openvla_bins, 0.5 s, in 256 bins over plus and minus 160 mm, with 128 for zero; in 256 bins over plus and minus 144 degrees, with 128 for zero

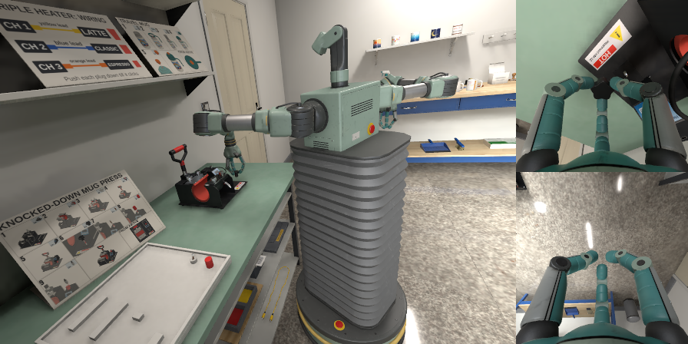R 751 -268 1405, 15 92 37, -58 -23 78, 14, tips 0 -15 147, 13 8 146, -13 7 146. L -120 -4 1310, 14 92 38, -60 38 -70, 29, tips 0 22 146, 19 -11 146, -20 -11 146. Base. Camera 1372, -15 -91 -38

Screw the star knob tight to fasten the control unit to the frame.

128 128 128 128 128 128 26 128 128 128 128 128 128 128 128 128 98 146 121 128 128 128 25 128 128 128 128 131 127 128 128 128 128 128 128
